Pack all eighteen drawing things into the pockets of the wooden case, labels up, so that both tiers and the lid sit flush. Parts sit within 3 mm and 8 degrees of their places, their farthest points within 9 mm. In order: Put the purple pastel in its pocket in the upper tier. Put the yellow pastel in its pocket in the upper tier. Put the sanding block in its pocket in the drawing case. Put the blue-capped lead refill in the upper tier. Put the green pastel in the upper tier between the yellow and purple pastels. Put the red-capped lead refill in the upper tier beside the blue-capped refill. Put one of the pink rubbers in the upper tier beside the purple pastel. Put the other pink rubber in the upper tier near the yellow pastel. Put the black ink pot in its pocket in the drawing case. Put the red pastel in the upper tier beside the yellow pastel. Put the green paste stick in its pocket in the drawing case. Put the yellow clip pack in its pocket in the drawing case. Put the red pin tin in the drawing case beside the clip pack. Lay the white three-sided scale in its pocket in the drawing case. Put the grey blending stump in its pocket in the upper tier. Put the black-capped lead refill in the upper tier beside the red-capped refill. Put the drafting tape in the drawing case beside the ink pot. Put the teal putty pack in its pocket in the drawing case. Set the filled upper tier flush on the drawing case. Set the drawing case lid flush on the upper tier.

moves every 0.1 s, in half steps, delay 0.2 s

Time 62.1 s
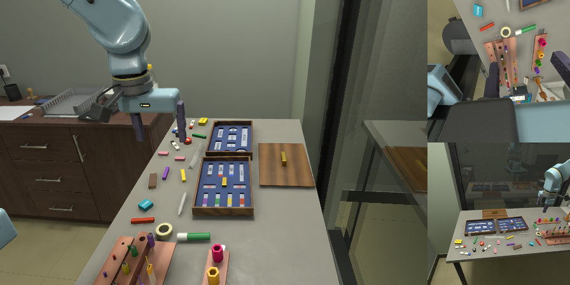C530 R460565370501600500599499486072e401462352

R484500536500490500500 B501500476
R485500536500490500500 B501500476
R483500537500490500500 B502501476
R484500537500490500500 B502501476
R483500537500490500500 B501500476
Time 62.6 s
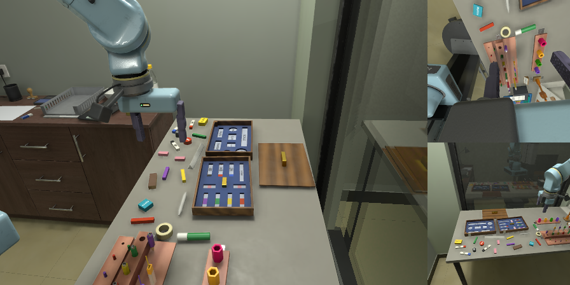C530 R461565370501600500599499485072e401462352

R483500538502490500500 B501500475
R482500536502490500500 B501500475
R484500536500490500500 B501501476
R485500537500490500500 B501501477
R484498537500490500500 B501500477
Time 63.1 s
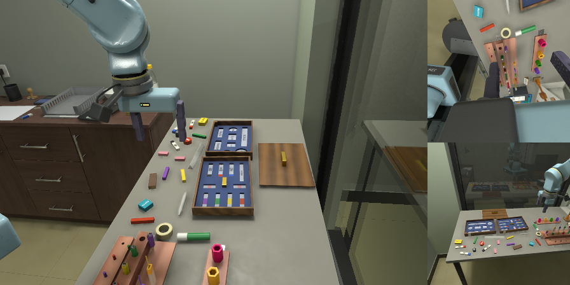C530 R460565371501600501599499485072e402461350

R484500535500490502500 B501500477
R482500534500492500500 B501501477
R485500534500492500500 B501501477
R485500532500490500500 B501500478
R487500530500490500500 B501500479
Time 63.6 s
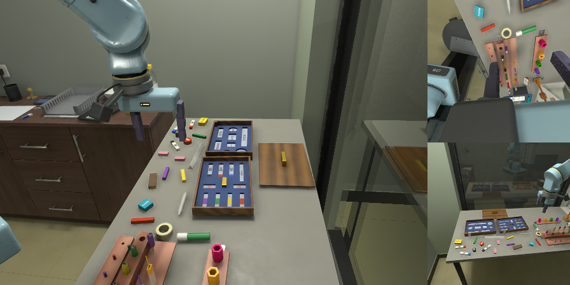C530 R460565371500600501599500486072e403461350

R486500531500492500500 B501501480
R486500529500492500500 B501501481
R487500527500492500500 B501500482
R490500527500494500500 B500500483
R490500527500494500500 B500500483
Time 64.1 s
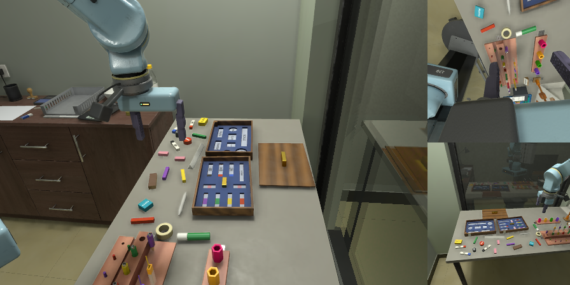C530 R460565372501600500599499486072e403461349

R490500525500494500500 B500500484
R491502522500494500500 B500500486
R489500521500494500500 B500500487
R493500520500496500500 B500500488
R494500517500496500500 B500500489
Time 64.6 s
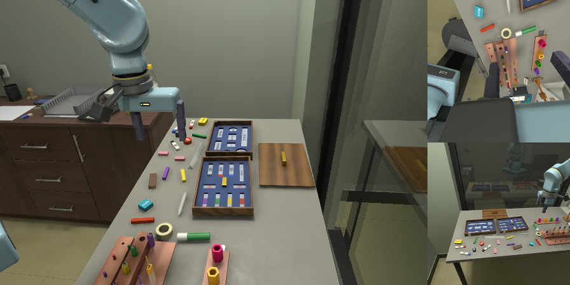C530 R460565371501600500599499486072e404460348

R495500515500496500500 B500500490
R495500513500496500500 B500500492
R496500511 B500500493
R495500509500498500500 B500500494
R497500508 B500500495
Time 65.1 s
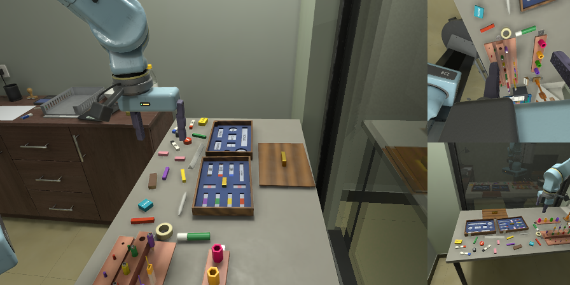C530 R460565371501600500599499486072e404460347

hold
R499500503 B500500499
hold
hold
hold
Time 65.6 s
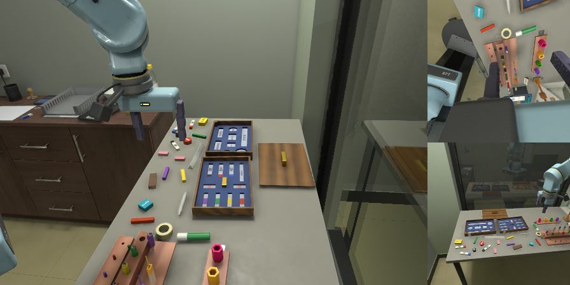C530 R460565371501600500599499486072e404460347

R499508512
R497516526500498500500
R495526542
R494534554500498500500
R491544566500496500500
